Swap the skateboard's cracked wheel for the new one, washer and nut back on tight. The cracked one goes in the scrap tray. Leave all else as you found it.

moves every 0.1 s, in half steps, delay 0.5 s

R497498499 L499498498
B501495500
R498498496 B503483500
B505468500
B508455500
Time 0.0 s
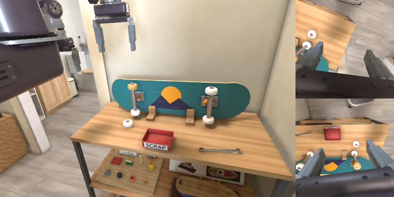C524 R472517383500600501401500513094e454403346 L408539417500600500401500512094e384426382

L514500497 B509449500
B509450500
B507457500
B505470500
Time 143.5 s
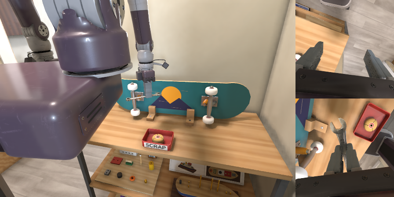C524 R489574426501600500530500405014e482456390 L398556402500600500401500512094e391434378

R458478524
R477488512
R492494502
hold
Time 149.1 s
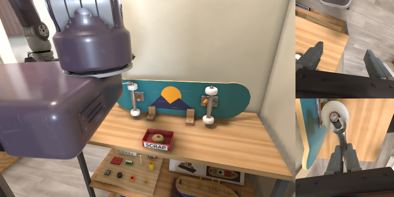C524 R453568451500600501497501400014e462465396 L398556402500600500401500512094e391434378

R597500430
R595502431499502498500
R595500431
R595500431
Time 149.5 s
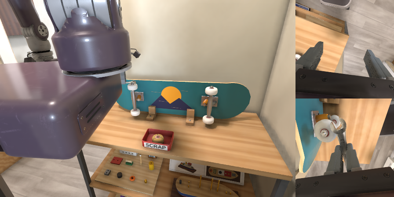C524 R467565440500600501497501400014e471456391 L398556402500600500401500512094e391434378

R596500433
R596502433
R595504431
R596506433500502500500
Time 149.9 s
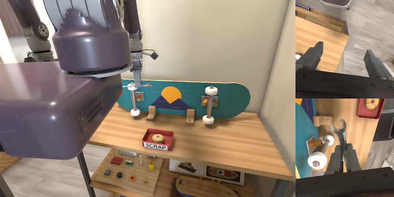C524 R487565426500600501496501400014e483450386 L398556402500600500401500512094e391434378

R597510435
R595516436
R596522437
R595528440499502498500
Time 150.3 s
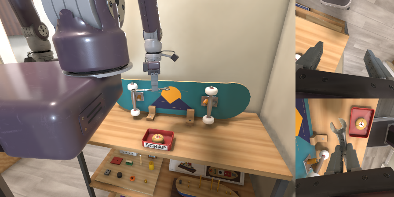C524 R507566413500600501496501400014e496448379 L398556402500600500401500512094e391434378

R594536443
R592544446499502498500
R589554450499502498500
R585562456
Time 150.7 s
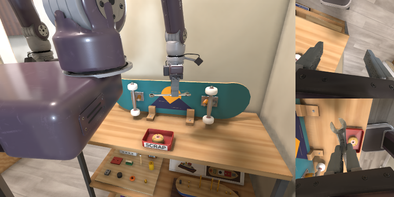C524 R527569400499600501495501400014e511450373 L398556402500600500401500512094e391434378

R579574462501504497500
R572582470
R568588474501504497500
R565590478
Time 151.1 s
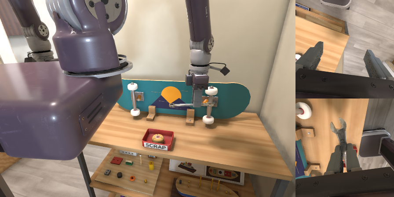C524 R546577388499600501494500400014e525459367 L398556402500600500401500512094e391434378

R563592479500504496500
R562592480
R550584483501502497500
R536572486501502497500
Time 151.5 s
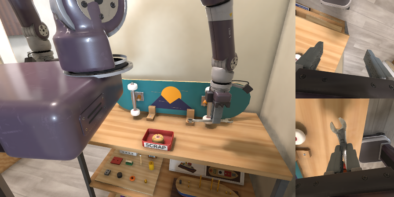C524 R563593381499600500492500400014e536478362 L398556402500600500401500512094e391434378

R519552493
R507534496
hold
R497504499
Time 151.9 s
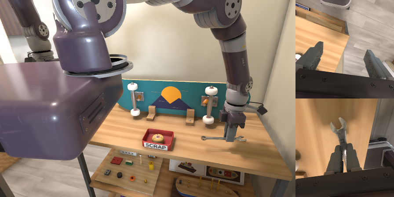C524 R576613377499600500490500401014e541501358 L398556402500600500401500512094e391434378

hold
hold
R499498498500500500510
R499498498500500500508
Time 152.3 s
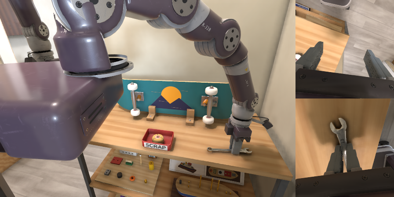C524 R580623376500600500489500401014e540511357 L398556402500600500401500512094e391434378

hold
hold
hold
hold
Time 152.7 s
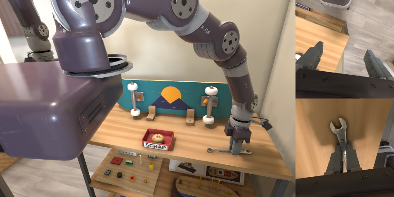C524 R580623376500600500489500401015e540511357 L398556402500600500401500512094e391434378

hold
hold
R497498499
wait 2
R497486499
R496470497500500500511
R496442493
R494420488500500500520
R493404481
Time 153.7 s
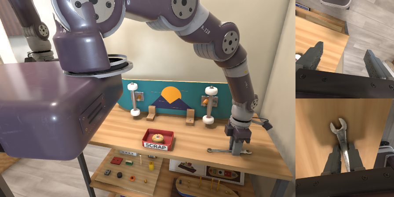C524 R580623376500600500489500401022e540511357 L398556402500600500401500512094e391434378

R492400475498500501515
R492402475
R491410478499500503505
R494434483
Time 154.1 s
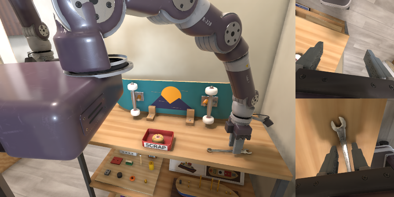C524 R579615375501600500489500401047e542499357 L398556402500600500401500512094e391434378

R495458487
R498478492
hold
R497498499500500500500
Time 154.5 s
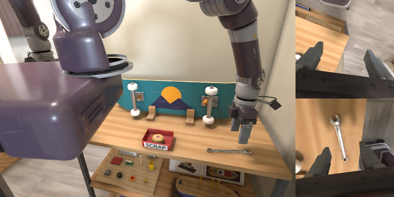C524 R578595371501600500489500401070e541479354 L398556402500600500401500512094e391434378

R497498499
hold
hold
hold
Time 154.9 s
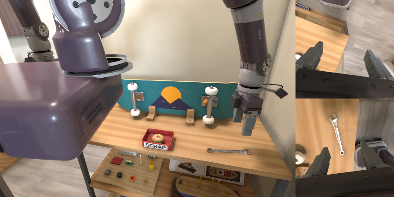C524 R577588369500600500489500401070e541474353 L398556402500600500401500512094e391434378

hold
hold
hold
hold
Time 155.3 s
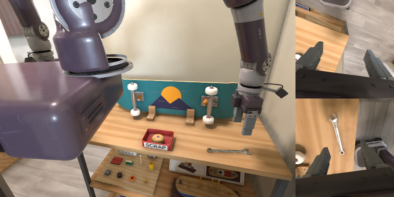C524 R577588369500600500489500401070e541474353 L398556402500600500401500512094e391434378

hold
hold
hold
hold
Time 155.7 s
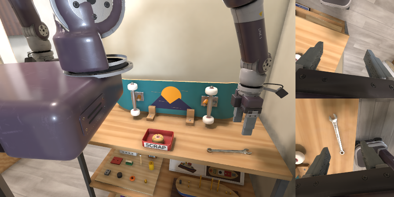C524 R577588369500600500489500401070e541474353 L398556402500600500401500512094e391434378

hold
hold
hold
hold
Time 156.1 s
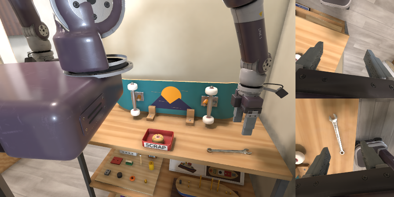C524 R577588369500600500489500401070e541474353 L398556402500600500401500512094e391434378

done
